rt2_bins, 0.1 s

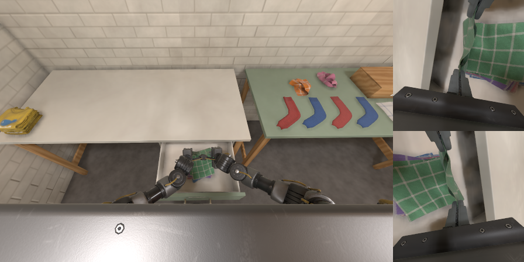R 490 -89 764, 59 23 -77, 79 4 62, 2. L 483 37 765, 62 -10 -78, -79 -4 -62, 2. Base. Head 0 57. Camera 120 0 1593, 54 0 -84, 0 -100 0

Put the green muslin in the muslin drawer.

0 125 127 124 127 129 128 255 123 126 124 128 132 129 246 128 128 128 128 128
